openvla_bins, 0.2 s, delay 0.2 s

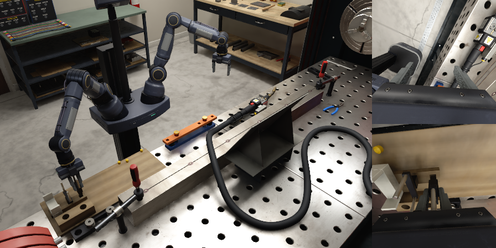R -498 288 1387, 22 90 37, 76 -40 51, 21. L 228 -339 1958, 3 81 59, 86 28 -42, 92. Base. Camera 1988, -2 -81 -59

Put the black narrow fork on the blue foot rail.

154 108 143 128 128 128 1 128 128 128 128 128 128 214 128 128 128
